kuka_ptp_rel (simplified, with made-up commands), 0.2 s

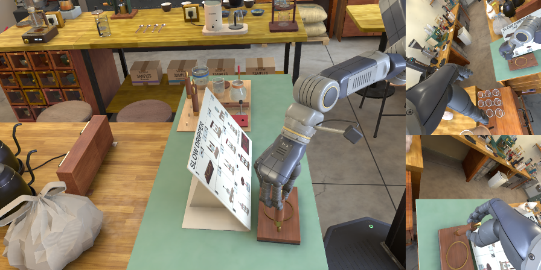R joints -58 68 60 43 -49 -56 -8, 591 198 1054, 0 0 -100, 88 48 0, 13, tips 15 31 124, 24 59 126, 6 60 125, -10 43 56, -22 42 51. L joints 92 94 -42 110 98 -98 22, 362 369 1349, 0 0 -100, -100 0 0, 96, tips 15 12 123, 21 -106 124, 4 -106 125, -13 -107 122, -28 -104 102. Torso joints 736. Base. Camera 827 661 1613, -14 -79 -60, -97 24 -8

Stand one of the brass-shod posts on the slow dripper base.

R: PTP_REL {A1 0.05, A2 0.00, A3 -0.05, A4 -0.26, A5 -0.08, A6 0.14, A7 0.20}
R: GRIP(0.0)
